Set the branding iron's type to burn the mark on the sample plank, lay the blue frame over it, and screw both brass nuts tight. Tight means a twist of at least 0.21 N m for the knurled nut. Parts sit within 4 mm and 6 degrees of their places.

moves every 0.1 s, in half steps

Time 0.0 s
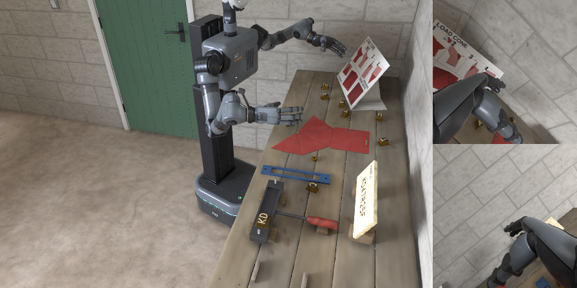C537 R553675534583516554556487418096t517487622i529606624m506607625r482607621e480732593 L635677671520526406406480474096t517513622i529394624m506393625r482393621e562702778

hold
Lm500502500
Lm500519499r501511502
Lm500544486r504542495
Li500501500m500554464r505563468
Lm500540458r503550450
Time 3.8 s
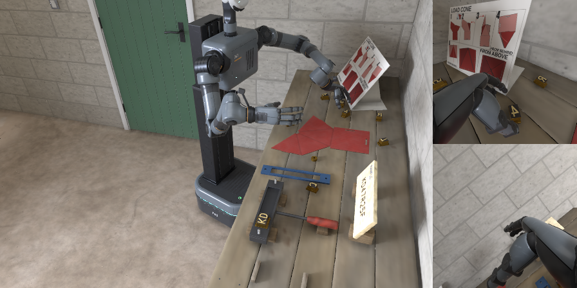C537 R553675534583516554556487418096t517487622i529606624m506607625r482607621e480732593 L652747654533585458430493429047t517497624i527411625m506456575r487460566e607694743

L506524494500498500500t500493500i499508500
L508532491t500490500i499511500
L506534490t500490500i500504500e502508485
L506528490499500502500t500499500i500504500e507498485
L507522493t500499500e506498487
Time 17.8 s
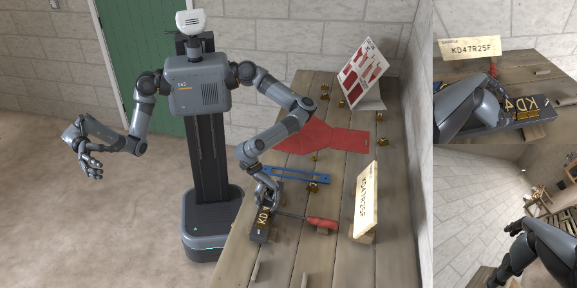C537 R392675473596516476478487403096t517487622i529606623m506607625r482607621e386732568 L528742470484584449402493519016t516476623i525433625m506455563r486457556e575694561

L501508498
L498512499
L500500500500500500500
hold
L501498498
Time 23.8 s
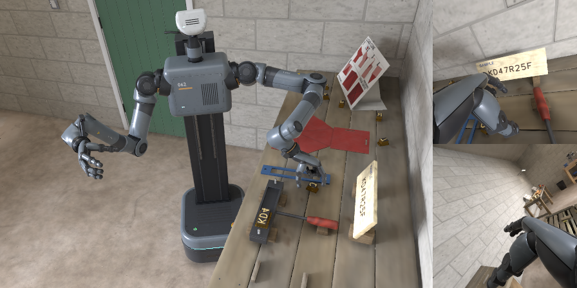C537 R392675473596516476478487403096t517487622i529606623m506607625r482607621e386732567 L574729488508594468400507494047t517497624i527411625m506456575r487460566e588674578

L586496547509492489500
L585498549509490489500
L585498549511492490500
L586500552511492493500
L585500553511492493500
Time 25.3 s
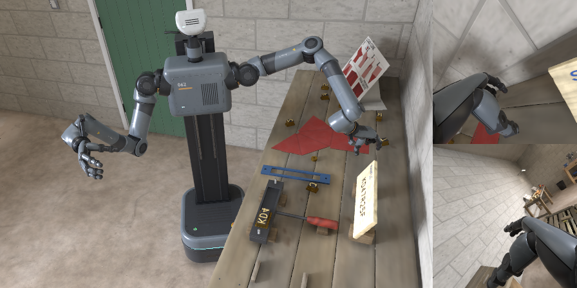C537 R392675473596516476478487403096t517487622i529606623m506607625r482607621e386732568 L643731537520597515404523482047t517497624i527411625m506456575r487460566e589646601

L570514568525490509500
L572516567525492509500
L572518569526492512500
L569520570526490512500
L568524569526490512500
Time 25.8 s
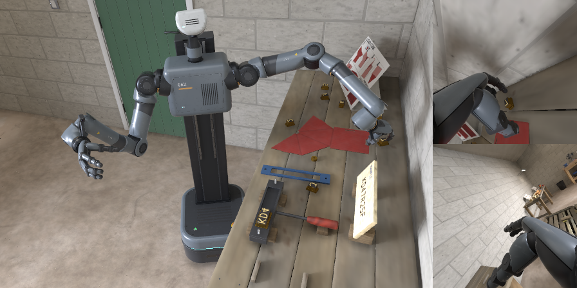C537 R392675473596516476478487403096t517487622i529606623m506607625r482607621e386732567 L662735558507592539404517478047t517497624i527411625m506456575r487460566e591653599

L569526567523490512500
L567530566521490511500
L561534560518492509500
L546532543511496505500
L531526526506500502500
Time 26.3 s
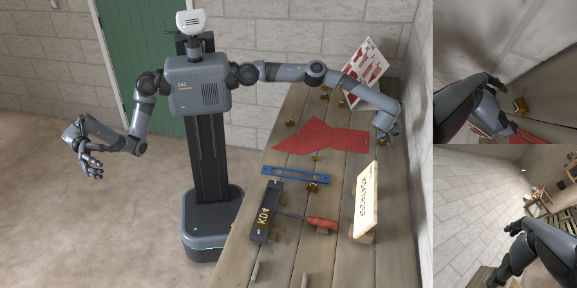C537 R393675473596517476478487403096t517487622i529606623m506607625r482607621e386732567 L678744575493583555405511472047t517497624i527411625m506456575r487460566e592671592

L518516513503500499500
L508508505
hold
hold
L500500500
hold
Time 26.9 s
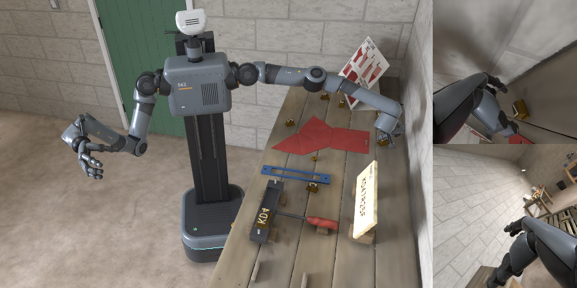C537 R392675473596516476478487403096t517487622i529606623m506607625r482607621e386732568 L681746578493582556405511472047t517497624i527411625m506456575r487460566e591675590

hold
L500510504t500497500i500504500
L500520512502500501500t500492500i499509500
L499526513t500489500i499510500
L499526513i500505500
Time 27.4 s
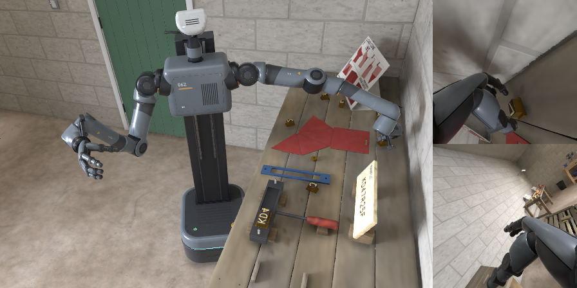C537 R392675473596516476478487403096t517487622i529606623m506607625r482607621e386732568 L680750580493582557404511473033t517488624i527420625m506456575r487460566e591677589

L500522512t500498500i500503500
L499518509t500499500
L498512506t500499500
L500508504t500499500i500504500
Lt500493499i499509499m500500498r500500498
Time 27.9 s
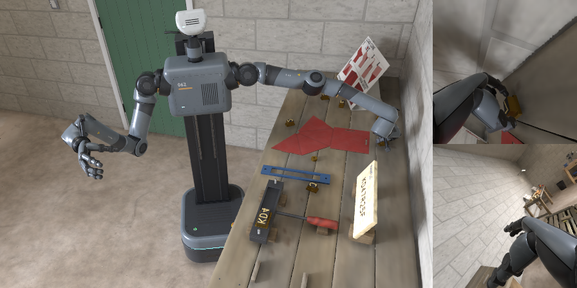C537 R392675473596516476478487403096t517487622i529606623m506607625r482607621e386732568 L680754582493582557404511473029t517486624i526424625m506456574r487460566e591679590

Lt500499500i500499500m500500501r500500501
Li500496500m500500501r500500501
hold
Lt500498500i500503500
Lt500491500i499510500
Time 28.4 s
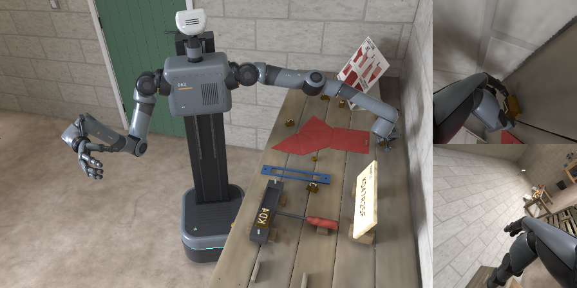C537 R392675473596516476478487403096t517487622i529606623m506607625r482607621e386732568 L680754582493582557404511473026t517483624i526425625m506456575r487460567e591679590

Lt500488500i499512500
Lt500497500i500502500
Lt501494498i500505498m500500498r500500498
Lt501488497i499511497m500500497r500500497
L500496500t501485496i499514496m500500497r500500497
L500482500t501486497m500500497r500500497
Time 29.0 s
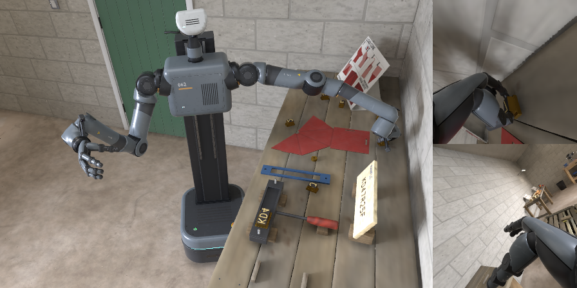C537 R393675473596516476478487403096t517487622i529606623m506607625r482607621e386732568 L680754582493582557404511473016t516476623i525432624m506456572r487459564e591679590

L498464499498500499500t502485497i499514496m500500497r500500497
L488442490494496494500m500500497r500500497
L472428477489488488500m500500497r500500497
L452430463480480483500
L438440449474472477500m500500497r500499497
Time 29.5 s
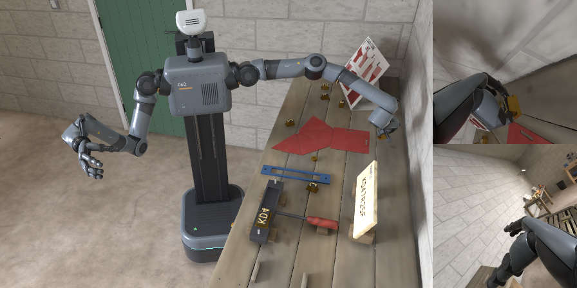C537 R393675473596516476478487403096t517487622i529606623m506607625r482607621e386732567 L673738575498589546410518461015t516476623i525432624m506456567r487459559e592664597

L429450441470466476500
L427460440469462478500m500500497
L429468443470460481500r500499499
L429472443468458482500
L428478442469456485500
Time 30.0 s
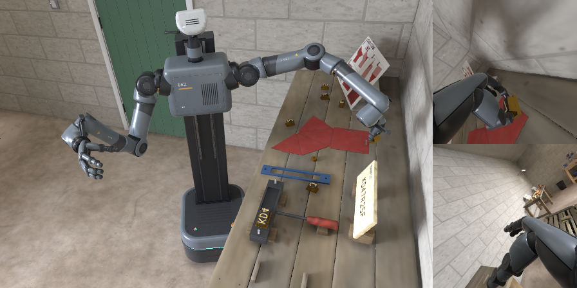C537 R392675473596516476478487403096t517487622i529606623m506607625r482607621e386732568 L654730557505598518434517427015t516476623i525432624m506456564r486458557e591653599

L428480442470454488500
L427484447471452493500
L427484447472452496500
L427488447472452499500
L425490446473452502500
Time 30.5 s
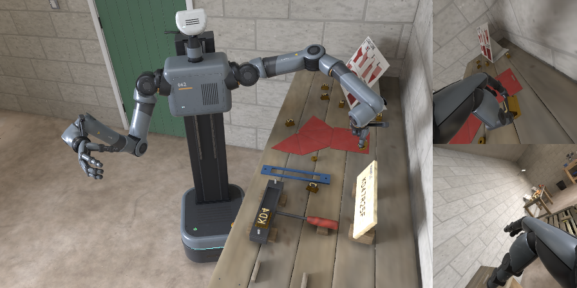C537 R392675473596516476478487403096t517487622i529606623m506607625r482607621e386732568 L634726542508599494474497404015t515475623i525432624m506456564r486458557e591653597

L424490447473450505500
L424490447474450507500
L422494448476452511500t505486497i499515496m500499499
L419494449477452514500
L415496447479452518500
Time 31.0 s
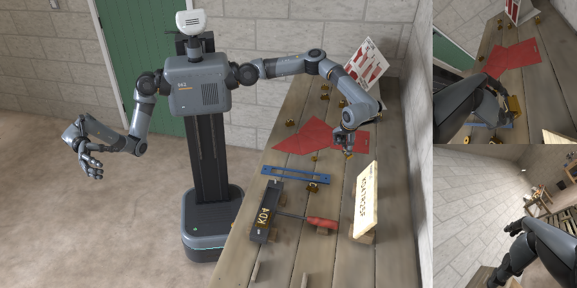C537 R392675473596516476478487403096t517487622i529606623m506607625r482607621e386732568 L615725528508597477516476404016t517476623i525431625m506455563r486458557e591657595

L414496446480452520500
L412498444482454524500
L412500444483456527500
L409500445485458531500t502485497
L410500448487460532500
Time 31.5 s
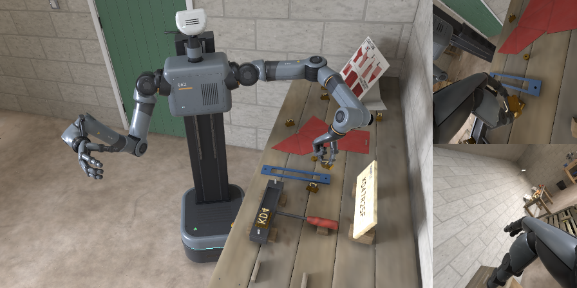C537 R392675473596516476478487403096t517487622i529606623m506607625r482607621e386732567 L588725511498593463563472427016t517476623i525431625m506455563r486458557e592664593

L410502448489464533500
L410504448491466532500
L407506448494468532500
L407508448494470532500
L407508448493472529500
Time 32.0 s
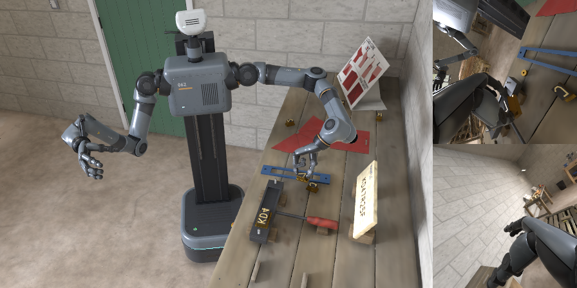C537 R392675473596516476478487403096t517487622i529606623m506607625r482607621e386732567 L563728497485588454587490452016t517476624i525431625m506455563r486458557e591675589

L408510451495474527500
L408514451497474524500
L408518451499474521500
L407522453498476518500
L413524454499478513500
